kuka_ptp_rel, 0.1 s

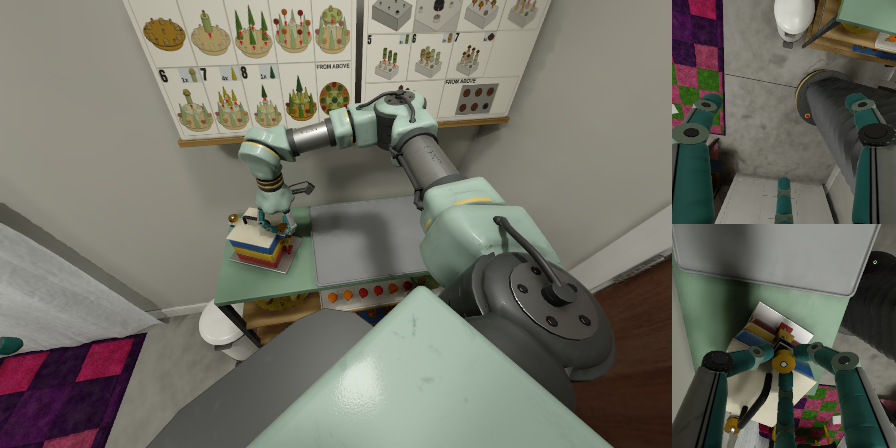R joints 95 38 -104 99 -116 94 84, 509 -199 147, 0 0 -100, -62 78 0, 27, tips 0 -22 145, 18 11 145, -18 13 146. L joints 113 61 -86 123 -114 129 -60, 369 288 336, 0 0 -100, 19 -98 0, 142, tips 0 82 147, 71 -41 147, -71 -41 147. Torso joints 395. Base. Head -39 48. Camera 87 -49 628, 52 -42 -74, -63 -78 0

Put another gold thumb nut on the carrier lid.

R: PTP_REL {A1 0.70, A2 0.05, A3 0.12, A4 0.10, A5 0.36, A6 0.61, A7 -0.31}
R: GRIP(27.4)
